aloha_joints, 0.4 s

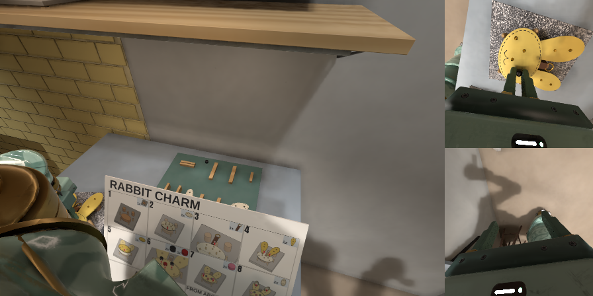R joints -5 24 21 126 157 140 4, 334 -398 83, 21 1 -98, -83 -52 -18, 91. L joints 89 135 -120 119 95 -68 -45, 73 563 79, -1 -1 -100, 77 64 -1, 12. Torso joints 380. Base. Head 40 41. Camera 116 54 604, 58 48 -66, 64 -77 0
[1.553, 2.361, -2.097, 2.070, 1.660, -1.194, -0.789, 0.11, -0.081, 0.426, 0.359, 2.201, 2.747, 2.452, 0.062, 0.82, 0.380, 0.000, 0.000, 0.000, 0.699, 0.721]

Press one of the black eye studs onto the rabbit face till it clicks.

[1.566, 2.349, -2.125, 2.053, 1.641, -1.173, -0.793, 0.00, -0.080, 0.427, 0.357, 2.202, 2.746, 2.453, 0.063, 0.82, 0.379, 0.000, 0.000, 0.000, 0.696, 0.721]
